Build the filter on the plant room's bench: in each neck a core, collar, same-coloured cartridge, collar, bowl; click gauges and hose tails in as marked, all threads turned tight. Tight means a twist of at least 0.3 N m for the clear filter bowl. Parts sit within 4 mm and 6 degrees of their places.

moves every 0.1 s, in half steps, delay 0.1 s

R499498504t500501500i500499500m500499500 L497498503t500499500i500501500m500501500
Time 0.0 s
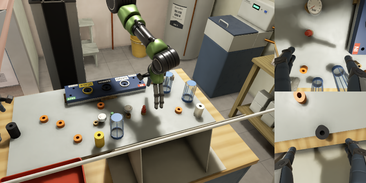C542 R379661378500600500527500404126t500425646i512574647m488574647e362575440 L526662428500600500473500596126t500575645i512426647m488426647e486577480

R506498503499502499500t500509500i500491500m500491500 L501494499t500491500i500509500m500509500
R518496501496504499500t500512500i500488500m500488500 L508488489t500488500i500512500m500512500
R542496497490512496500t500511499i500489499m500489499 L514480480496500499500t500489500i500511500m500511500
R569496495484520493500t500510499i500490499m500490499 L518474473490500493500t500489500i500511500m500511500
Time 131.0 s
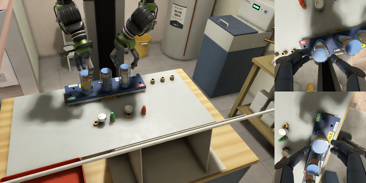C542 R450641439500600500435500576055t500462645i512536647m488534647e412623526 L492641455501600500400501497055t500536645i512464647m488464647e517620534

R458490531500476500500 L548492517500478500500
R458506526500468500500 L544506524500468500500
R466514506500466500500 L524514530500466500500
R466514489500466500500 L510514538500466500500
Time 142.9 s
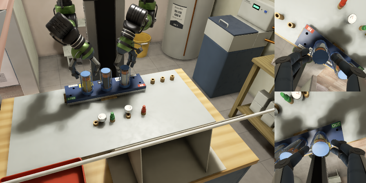C542 R450646440500600500401500488057t500462646i512537647m488536647e415622516 L493646455500600500439500421057t500538646i512464647m488464647e518623548

L499500501
hold
Rt500504500i500496500m500496500 Lt500496500i500504500m500504500
R499498501500502500500t500505500i500495500m500495500 L500498503500502500500t500495500i500505500m500505500
R499498501500504500500t500505500i500495500m500495500 L500498503499506499500t500495500i500505500m500505500
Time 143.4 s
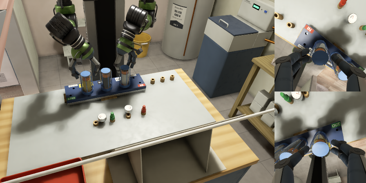C542 R450646439500600500401500488056t500463646i512536647m488536647e415622516 L493646455500600500438500421056t500537646i512464647m488464647e518623548

R499500501499512499500t500501500i500494500m500495500 L500500503499512499500t500501500i500505500m500505500
R499500501497522500500t500504499i500497499m500498499 L500500503500522500500t500498500i500501500m500501500
R499500501499548501500t500511497i500493498m500493498 L500500503501548499500t500491498i500505499m500505499
R500500503500576500500t500518495i500489497m500489497 L499500501501576499500t500484496i500510498m500509498
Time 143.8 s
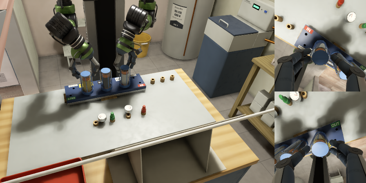C542 R450646439500600500400500497050t500465646i512532647m488532646e414623518 L493646455500600500432500427051t500536646i512468647m488468647e518622547

R499498501500596500500t500520495i500487497m500487497 L499500501500596500500t500480495i500513497m500513497
R499498501499598499500 L500498503500598500500
R499498501499572499500t500518496 L500498503499572501500i500514497m500514497
Ri500489498
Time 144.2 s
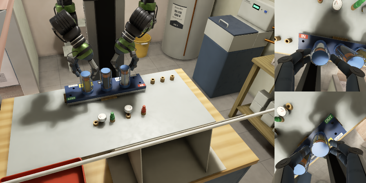C542 R450646439500600500409500541047t500467645i512531646m488532646e413623524 L492646455501600500406501465047t500533645i512469646m488469646e517622541

hold
hold
L501498501500506500500
R501498504500506500500
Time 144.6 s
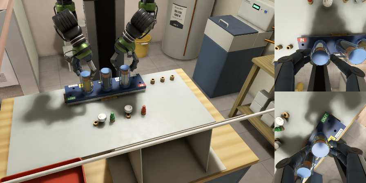C542 R450646439500600500416500554047t500467645i512530646m488532646e412623526 L492646455500600500402500478047t500533645i512469646m488470646e517622539

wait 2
Rt500513497i500492498m500490498 L500496503t500486497i500510498m500510498
R499496504t500505499i500497499m500496499 Lt500495499i500504499m500503499
R499494504t500499500i500501500m500501500 L500494503t500501500i500499500m500499500
R499492504t500498500i500502500m500502500 L501492501500506500500t500502500i500498500m500498500
R500484503t500497500i500503500m500503500 L500482500t500503500i500497500m500497500
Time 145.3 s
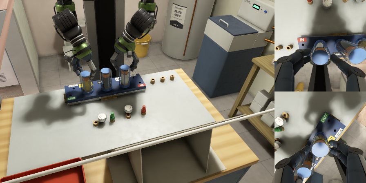C542 R450646439500600500416500555050t500465645i512532646m488533646e412623526 L492646455500600500402500480050t500535645i512467647m488468647e517622539

R503474500500504500500t500497500i500504500m500505500 L500474497t500504500i500496500m500496500
R511460483500506500500t500494500i500507500m500506500 L504470473500504500500t500506500i500493500m500492500
R524454459500510500500t500496500 L508478443500506500500t500504500m500494500
R541464428500518500500 L514498409500508500500
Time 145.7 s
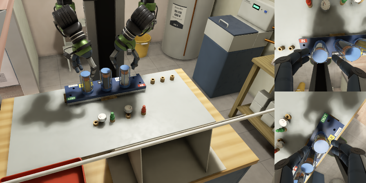C542 R450641438500600500418500557060t500460645i512537646m488538646e413623524 L493642453500600500402500482061t500540645i512462647m488462647e517621536

R555486405500522500500 L516520387500508500500
R562506392500526500500 L518540380500510500500
R563520391500526500500 L516550381500510500500
R559536395499526501500 L516560390500510500500
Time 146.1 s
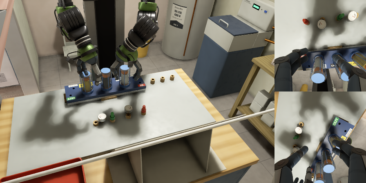C542 R460639421500600501426500567063t500459645i512539646m488539646e419621508 L496646433500600501401500487064t500541645i512460647m488460647e517616520

R555552402497526500500 L514568401497510500500
R546574416497522500500 L511574424497508500500
R538588433499518499500 L507572448497506500500
R527590456499512499500 L505558472
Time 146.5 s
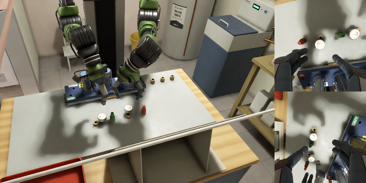C542 R469649405500600501437499577063t500459645i512539646m488539646e425617496 L498658417500600501400500493064t500541645i512460647m488460647e517609505

R515582476 L503540489
R506564491 L501520499
R501542499 L500508503
R499522501497500500500
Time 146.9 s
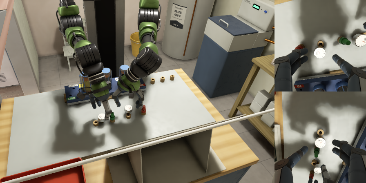C542 R472663400500600501440500580063t500459645i512540646m488539646e427616493 L499665414500600500400500493064t500541645i512460647m488460647e518606502

hold
hold
hold
hold
hold
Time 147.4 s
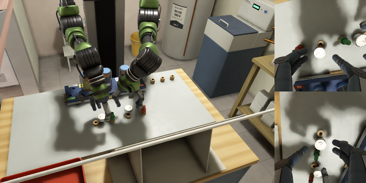C542 R472665400500600500440500580063t500459645i512540646m488539646e427616493 L499665414500600500400500493064t500541645i512460647m488460647e518607502

hold
hold
R501498501
L500498503
R501496501
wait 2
R500512503t500505500i500495500m500495500
R500524503
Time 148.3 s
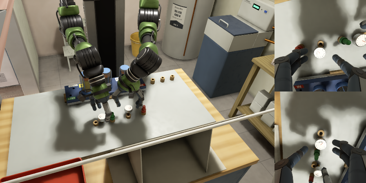C542 R472664400500600500440500580063t500459645i512540646m488539646e427616493 L499665414500600500400500493064t500541645i512460647m488460647e518607502

R501532504t500505500i500495500
R500528503500502500500t500505500i500495500m500495500
R500518503t500505500i500495500
Rt500505500i500495500m500496500
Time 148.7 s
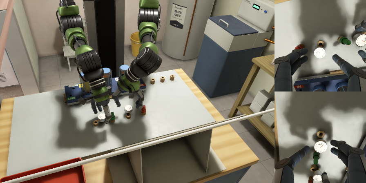C542 R472669400500600500440500580052t500465645i512534646m488534646e427616493 L499665414500600500400500493064t500541645i512460647m488460647e518607502

Rt500505500i500495500m500496500
Rt500504500i500495500m500496500
R500498503t500504500i500495500m500496500
Rt500504500i500495500m500496500
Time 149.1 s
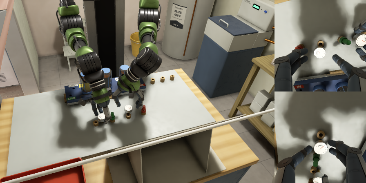C542 R472670400500600500441500580041t500471645i512528646m488530646e427616494 L499665414500600500400500493064t500541645i512460647m488460647e518607502

Rt500504500i500495500m500496500
Rt500504500i500495500m500496500
R500496503t500504500i500495500m500496500
R500492503t500499500i500501500m500496500
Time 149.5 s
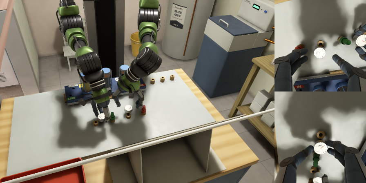C542 R472670400500600500441500580032t500475645i512523647m488525646e427616494 L499665414500600500400500493064t500541645i512460647m488460647e518607502

R500484503i500501500m500496501
R500472503t500503499i500497499m500499500
R499448504t500511497i500492498m500496499
R494422509t500514496i500489497m500493497
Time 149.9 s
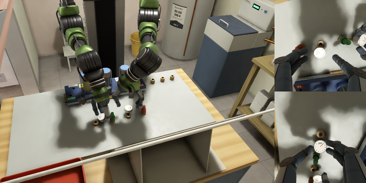C542 R472668400500600500441500580031t500474645i512523647m488522647e427616494 L499665414500600500400500493064t500541645i512460647m488460647e518607502

R485400518t500513496i500489497m500491497
R473390533500502500500t500500502i500498501m500497501
R458396551500506500500t500497503i500500502
R444406568501508501500t500498503i500500502m500500502
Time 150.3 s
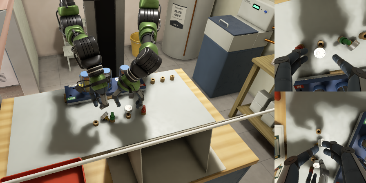C542 R470653402500600499441501580009t500488642i512512644m488515644e426617495 L499665414500600500400500493064t500541645i512460647m488460647e518607502

R433426582501508501500t500501502i500497501m500497501
R426440592501510501500t500503501i500496500m500496500
R421458597503512500500t500504500i500496500m500495500
R419468599501512501500t500505500i500495500m500495500
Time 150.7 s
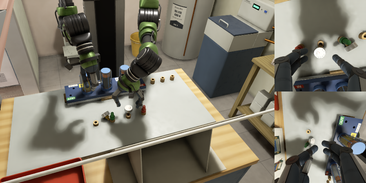C542 R459639415500600499445501583010t500486646i512512646m488514647e421620503 L499665414500600500400500493064t500541645i512460647m488460647e518607502

R419476602501514501500t500505500m500495500
R417484604501514501500t500505500i500495500m500495500
R420506598500516500500t500505500i500496500m500495500
R428536590501514501500t500505498i500497499m500496499
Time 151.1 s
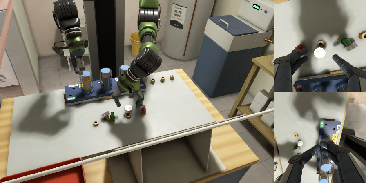C542 R445634432500600499451501587000t500492646i512507646m488508647e415623519 L499665414500600500400500493064t500541645i512460647m488460647e518607502

R449572565501512501500t500510495i500492496m500492496
R471596538t500515492i500487494m500488494
R489600517t500512494i500490496m500491496
R496588507t500504499i500496499m500497499
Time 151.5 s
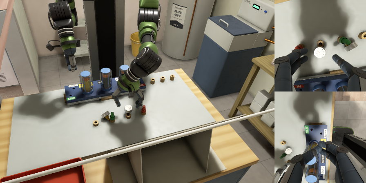C542 R435644444500600500458500591000t500497644i512503645m488504645e410622537 L498665414500600500400500493064t500541645i512460647m488460647e518606502

R500564503t500500501i500499500m500500501
R500542503t500499500i500499500
R500522503i500499500
hold
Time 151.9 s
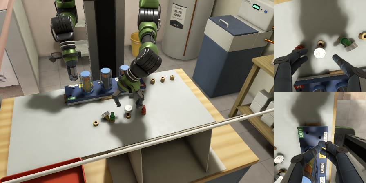C542 R435657444500600500458500591000t500496645i512504646m488505646e409621542 L499665414500600500400500493064t500541645i512460647m488460647e518606502

Rt500502499
Rt500503500i500498499m500498499
hold
Rm500499499
Rt500501500i500499500
Rm500499500
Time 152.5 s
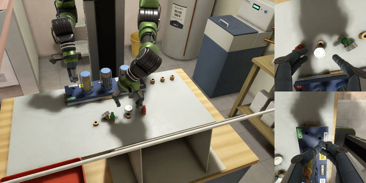C542 R435658444500600500458500591000t500496645i512504647m488505647e409621543 L499665414500600500400500493064t500541645i512460647m488460647e518606502

hold
hold
hold
Ri500499499
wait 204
R500486503t500499500i500501500m500500499 L501510501t500495500i500505500m500505500
R501472501t500489501i500510501m500510501 L501522501
R501442501t500476501i500518501m500522501 L501530501t500495500i500505500m500505500
R503420500500498500500t500473500i500524500m500524500 L501526501t500495500i500505500m500505500
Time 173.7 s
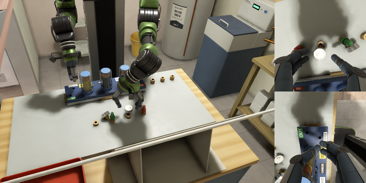C542 R435655444500600500458500591002t500490646i512509647m488509647e409621542 L499667414500600500400500493056t500537645i512464647m488464647e518606502

R510410493497486503500t500479499i500523499m500522499 L500518503t500495500i500505500m500505500
R518416484496472507500i500515499 Lt500495500i500505500m500505500
R527438479494460511500 L500502503t500496500i500505500m500505500
R531458474493456513500t500498500 L500500503500502500500t500496500i500505500m500505500
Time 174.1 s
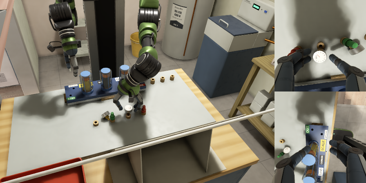C542 R436641442497600498449500586051t500465646i512533647m488533647e410622536 L499670414500600500400500493046t500532645i512469647m488469647e518606501

R531476474492454511500 Lt500496500i500505500m500505500
R532486476490454510500 Lt500496500i500505500m500505500
R532492476490456510500 Lt500496500i500505500m500505500
R532496476487456510500 Lt500496500i500505500m500505500
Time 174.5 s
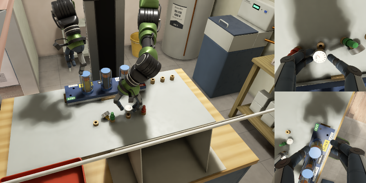C542 R442637438492599491428500569053t500464646i512535646m488535647e412623528 L499670414500600500400500494035t500527645i512475647m488475647e518606501

R531498474486456509500 Lt500496500i500505500m500505500
R531500474487456507500 L501498501t500501500i500505500m500505500
R531502474487456507500 L501496501t500497499i500503499m500503499
R531502474486454506500 L501492501t500490497i500506498m500506498
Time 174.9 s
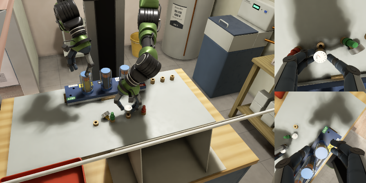C542 R447637433490598482412500548054t500464646i512535646m488535647e413623524 L499670414500600500400500494030t500526646i512478647m488479647e518606501

R530502476484454504500 L500482503t500483494i500510496m500510496
R530502476484454504500 L500468503t500483494i500511496m500511496
R530502476486456503500 L500440508i500512496m500512496
R531502474484456502500 L500414514t500485496m500513496
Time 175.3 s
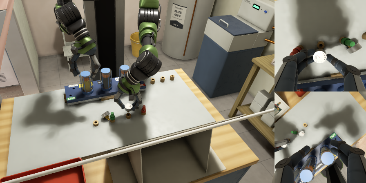C542 R452637428493595471403500522054t500464646i512535646m488535647e414623522 L499667414500600500400500494027t500523644i512479646m488479646e518606502

R531504474484456502500 L503392531
R530506476483456500500 L506384551i500513496
R530508476484456499500 L508390578
R530508476486456497500 L509404599501498501500
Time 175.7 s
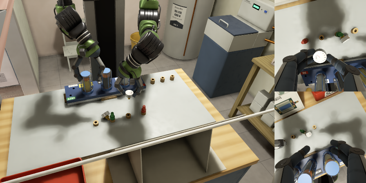C542 R458638423501592461400500496054t500464646i512535646m488535646e415623519 L499649420500600500400500494027t500523645i512479646m488479646e518609505

R530512473486456497500 L511424617
R530514473484456496500 L511442629500498500500
R530520473484454496500 L512462636494500503500
R530524473484454493500 L514478640490500504500
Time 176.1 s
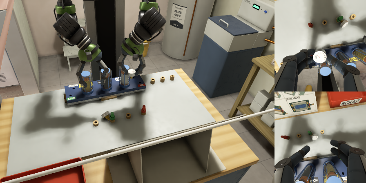C542 R463641418514588455405500470054t500464646i512535646m488535646e416622515 L501636439500600499400500493027t500523645i512479646m488479646e519615518

R528532472484456493500 L514502640
R528542472486456492500 L512528633
R528560472486456492500 L508564612507502499500
R527576473489460492500 L505590586513502496500
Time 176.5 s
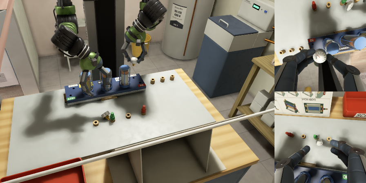C542 R469647413530583454416500445054t500464646i512535646m488535646e416622511 L503637462498600494400497493027t500523645i512479646m488479646e519622540

R520586480491470494500 L505598555
R513582487494480494500 L503592531
R506566494 L502570516
R503544500499496499500 L500548508501500499500
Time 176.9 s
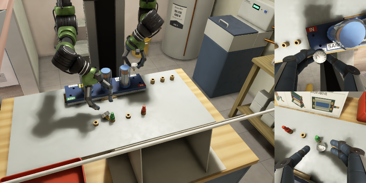C542 R473661409541580456427500432054t500464646i512535646m488535646e417621506 L503653471500600500400500494027t500523645i512479646m488479646e519623554

R500522503 L499524504
R500508503
hold
hold
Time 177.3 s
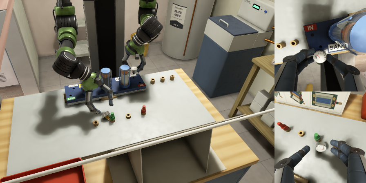C542 R473665409542579456428500431054t500464646i512535646m488535646e417620505 L503658472500600500400500494027t500523645i512479646m488479646e519623557

hold
L500498503
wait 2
R500508503t500505500i500495500m500495500 L500504494499500499500
R501518501 L499508487497500497500
R501530499t500503500i500498500m500498500 L497512486
R503532497499498501500t500508498i500494499m500494499 L499514490
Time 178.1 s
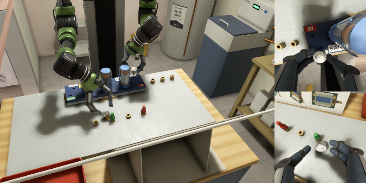C542 R473667409542580456428500431047t500467646i512532647m488532647e417620505 L503659471501600500400501494027t500523645i512479646m488479646e519623556

R503532497t500501500i500499500m500499500 L499514496
R506526497 L500514500
R504516499500500500500 L500514503
L500512503
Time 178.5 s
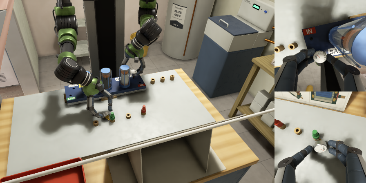C542 R474673408542580456428500430042t500470645i512529646m488530646e418620504 L503662469501600499400501494027t500523645i512479646m488479646e519623556

hold
hold
hold
hold
hold
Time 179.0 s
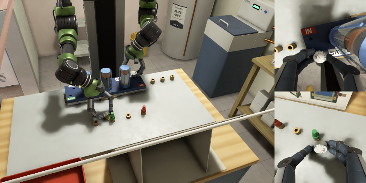C542 R474673408542580457428500431043t500469646i512530646m488530646e418620504 L503663469501600499400501494027t500523645i512479646m488479646e519623556

L500502503t500478491i500519493m500519493
L500504503t500472487i500524490m500524490
L500506503t500471486
L499508501i500525490m500525490
L500510503t500472487m500525489
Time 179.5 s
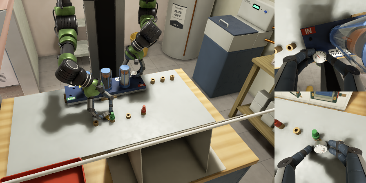C542 R474673408542580457428500431043t500469646i512530646m488530646e418620504 L503664469501600499400501494026t500522644i512479646m488479646e519623556

L500512503
L501514504
L501518504
L503524506
